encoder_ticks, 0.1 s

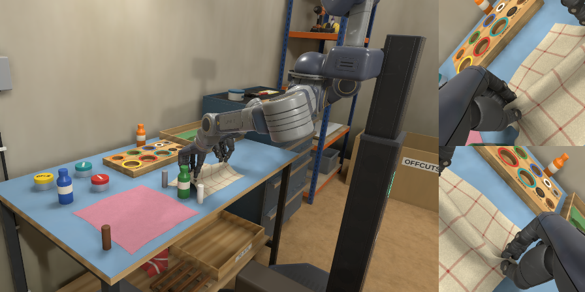R joints -19 51 -66 87 12 -95 70, 390 174 51, 0 0 -100, 97 24 0, 3, tips 15 34 123, 21 47 124, 4 55 124, -12 47 122, -28 49 109. L joints 100 88 -113 116 72 -34 8, 382 351 49, 0 0 -100, -97 24 0, 0, tips 15 -43 125, 20 -56 125, 3 -51 126, -12 -47 122, -27 -49 110. Torso joints 536. Base. Camera -238 1110 501, 54 -78 -33, -81 -59 7
1834,2629,1298,3039,2183,963,2845,3,15,34,123,21,47,124,4,55,124,-12,47,122,-28,49,109,3184,3046,765,3371,2866,1663,2144,0,15,-43,125,20,-56,125,3,-51,126,-12,-47,122,-27,-49,110,536,0,0,2048

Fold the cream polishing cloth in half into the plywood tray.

1832,2635,1304,3044,2188,954,2841,0,16,43,120,20,39,121,4,56,124,-12,48,122,-28,50,109,3186,3057,777,3377,2882,1657,2141,0,17,-58,119,20,-48,123,4,-45,124,-12,-48,122,-27,-49,110,536,0,0,2048
